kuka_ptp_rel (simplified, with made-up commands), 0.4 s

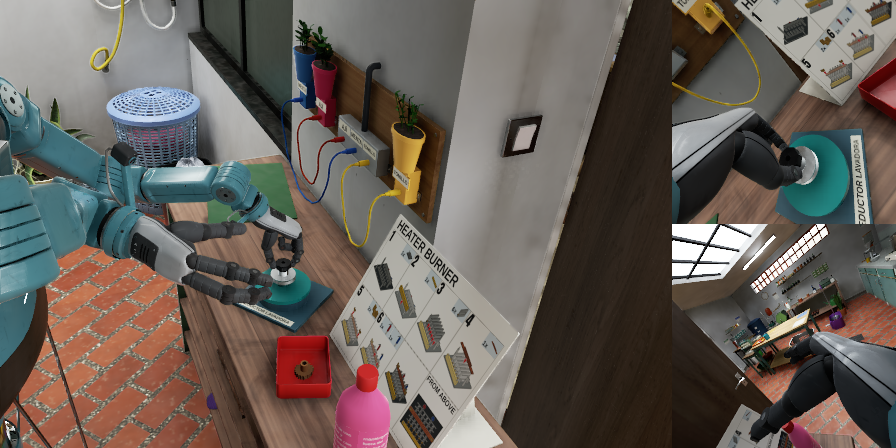R joints 124 20 -115 132 -141 112 30, 507 -108 449, 92 31 -25, 31 -95 -3, 96, tips 15 -12 123, 21 106 124, 4 106 125. L joints 26 36 -18 95 23 -70 28, 542 343 104, -1 0 -100, -99 -15 1, 15, tips 16 -25 125, 15 -66 125, 7 -44 64. Torso joints 327. Base. Camera 559 -697 877, 7 84 -54, 100 -6 5

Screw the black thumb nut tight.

L: PTP_REL {A1 9.36, A2 6.27, A3 -6.33, A4 -16.32, A5 41.39, A6 5.17, A7 -58.21}
L: GRIP(0.2)
L: SET_middle({middle_x 0.0, middle_y -1.0, middle_z -0.6})
